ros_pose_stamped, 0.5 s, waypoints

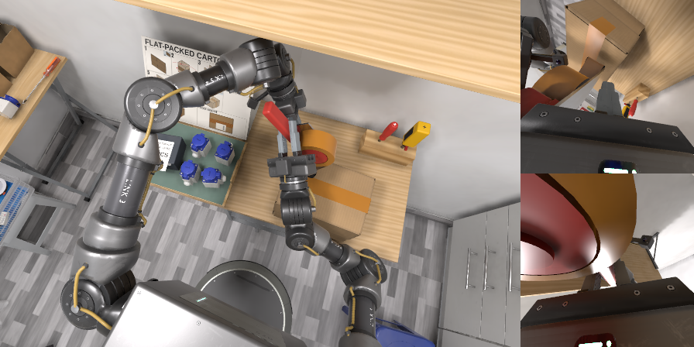R 565 64 424, 78 48 41, -16 78 -60, 22. L 623 40 325, -21 -54 -82, 90 22 -37, 0. Base. Camera 226 -12 1046, 31 13 -94, 40 -91 1
right_pose: {position: {x: 0.5653, y: 0.0637, z: 0.4237}, orientation: {x: -0.322, y: 0.436, z: -0.070, w: 0.838}}
right_gripper: {position: 0.0218}
left_pose: {position: {x: 0.6229, y: 0.0397, z: 0.3253}, orientation: {x: 0.551, y: 0.778, z: -0.294, w: 0.075}}
left_gripper: {position: 0.0000}
base: {forward: 0.0000, left: 0.0000, turn_left: 0.000}

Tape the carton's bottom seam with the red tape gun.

right_pose: {position: {x: 0.5966, y: -0.0273, z: 0.4219}, orientation: {x: -0.402, y: 0.524, z: 0.045, w: 0.749}}
right_gripper: {position: 0.0000}
left_pose: {position: {x: 0.6187, y: 0.0765, z: 0.3071}, orientation: {x: 0.448, y: 0.834, z: -0.317, w: 0.060}}
left_gripper: {position: 0.0004}
base: {forward: -0.0002, left: 0.0000, turn_left: 0.000}
